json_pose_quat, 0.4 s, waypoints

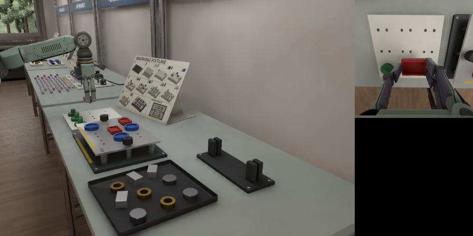R 679 237 987, 1 1 -100, -17 -99 -1, 55. Base. Camera 179 -1015 1305, 59 74 -31, 78 -63 0
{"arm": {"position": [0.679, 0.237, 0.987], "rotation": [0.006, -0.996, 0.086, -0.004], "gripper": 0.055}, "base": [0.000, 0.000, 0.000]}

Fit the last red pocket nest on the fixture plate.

{"arm": {"position": [0.630, 0.094, 0.986], "rotation": [0.001, -0.996, 0.086, -0.001], "gripper": 0.044}}
